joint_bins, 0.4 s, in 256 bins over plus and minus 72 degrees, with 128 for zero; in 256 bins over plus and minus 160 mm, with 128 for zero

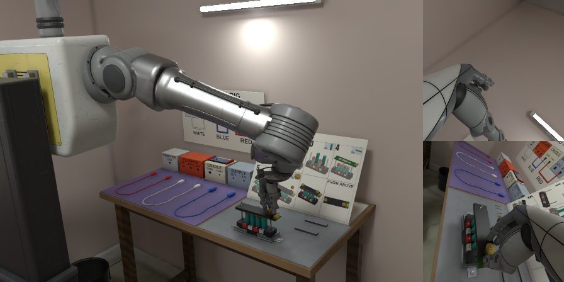R joints 7 74 -39 116 69 -34 -17, 470 -390 106, 0 -3 -100, 63 78 -2, 27, tips 15 29 134, 26 72 135, 7 72 135, -11 44 71. L joints -4 47 2 141 -28 -38 145, 515 350 608, 81 -56 17, -47 -80 -36, 104, tips 9 10 133, 25 -112 135, 7 -113 135, -11 -113 131. Torso joints 889. Base. Camera -581 -919 662, 79 56 -27, 56 -82 -6

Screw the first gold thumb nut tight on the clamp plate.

153 119 124 104 177 76 32 68 128 128 128 128 128 128 128 128 128 128 128 128 128 128 128 128 128 128 128 255 128 128 128 128 128 128 128 128 128 128 128 128 129 128 128 128
